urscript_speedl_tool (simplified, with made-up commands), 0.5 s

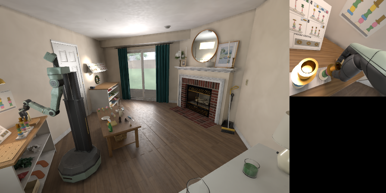R -1653 683 1480, 0 100 2, -97 -1 24, 14, tips 19 32 149, 21 77 149, 8 53 84, -14 50 75. Base. Camera 853, -1 29 96, 100 4 0

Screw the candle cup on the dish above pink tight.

speedl(in_tool([0.000, 0.000, 0.000, 0.00, 0.00, 0.00]), a=5)
rq_move(229)
set_thumb([-0.042, -0.010, 0.005])
set_index([0.031, 0.011, 0.005])
set_middle([0.000, 0.000, 0.000])
set_ring([0.000, 0.000, 0.000])
set_base([0.000, 0.000, 0.000])
